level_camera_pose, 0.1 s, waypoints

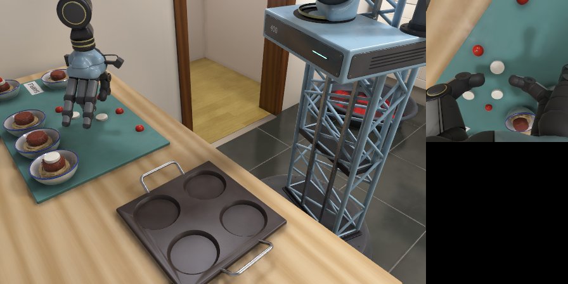R -349 508 894, 0 100 0, -18 0 -98, 44, tips 0 -35 158, 30 124 157, 0 32 160, -30 124 157. Base. Camera 552, 0 59 81, 100 1 0
R413627474500600500482500402044t500500500i500500500m500500500r500500500 B500500500

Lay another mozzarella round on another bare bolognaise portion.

R413635473500600500482500402044
